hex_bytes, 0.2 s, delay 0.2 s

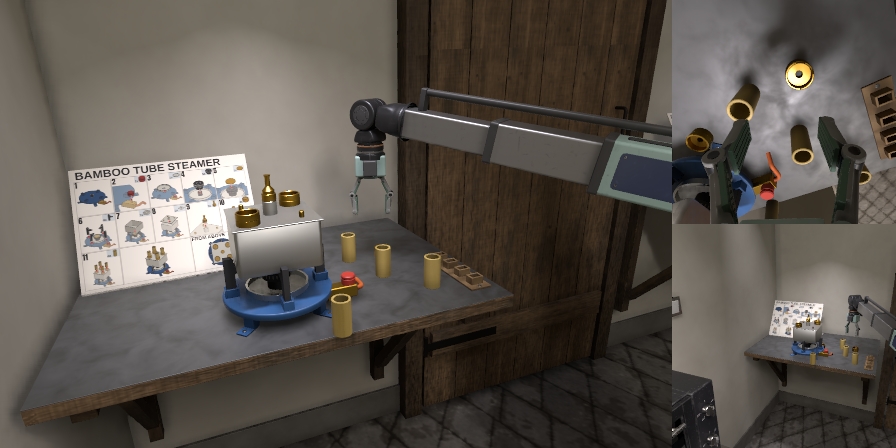R 74 296 1013, 0 100 0, 99 0 -11, 67. Base. Camera 430, -2 31 95, 100 5 0

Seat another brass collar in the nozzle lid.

8258339198007FC7D24EA800800800
